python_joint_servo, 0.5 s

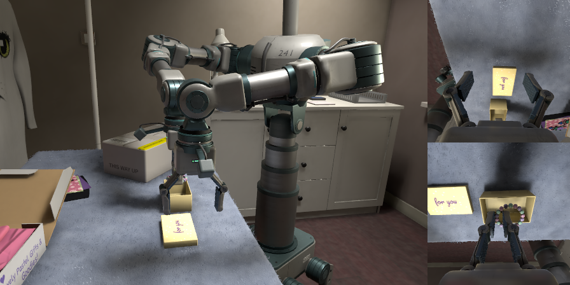R joints 103 6 -110 79 -80 71 -79, 522 38 81, 1 1 -100, -51 -86 -1, 14. L joints 101 31 -106 69 -82 78 -85, 627 230 102, 1 0 -100, 86 -51 1, 90. Torso joints 278. Camera 993 668 404, -66 -70 -28, -73 68 3
right.servo_j([1.789, 0.105, -1.928, 1.381, -1.389, 1.246, -1.374])
right.gripper.move(0.014)
left.servo_j([1.755, 0.549, -1.854, 1.197, -1.423, 1.361, -1.487])
left.gripper.move(0.090)
torso.move(0.278)

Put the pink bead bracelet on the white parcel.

right.servo_j([1.904, 0.327, -1.945, 1.627, -1.365, 1.255, -1.372])
right.gripper.move(0.009)
left.servo_j([1.756, 0.549, -1.854, 1.198, -1.423, 1.362, -1.486])
